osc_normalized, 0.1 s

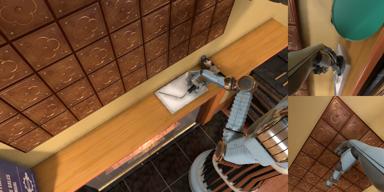R 379 70 553, 21 98 1, 98 -21 -4, 108, tips 16 23 126, 25 155 127, 7 155 127, -11 156 122, -28 156 103. L 406 100 24, 7 69 -72, -100 0 -9, 31, tips 16 -65 127, 25 -113 128, 6 -113 128, -9 -63 71, -21 -61 62. Camera 59 550 902, 44 -22 -87, -56 -83 -7

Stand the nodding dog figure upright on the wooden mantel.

[0.000, 0.000, 0.000, 0.000, 0.000, 0.000, -1.00, 0.000, 0.000, 0.000, 0.000, 0.000, 0.000, 0.000, 0.000, 0.000, 0.000, 0.000, 0.000, 0.000, 0.000, 0.000, 0.000, 0.000, 0.000, 0.000, 0.000, 0.000, 0.43, 0.000, 0.000, 0.000, 0.000, 0.000, 0.000, 0.000, 0.000, 0.000, 0.000, 0.000, 0.000, 0.002, 0.001, 0.007]
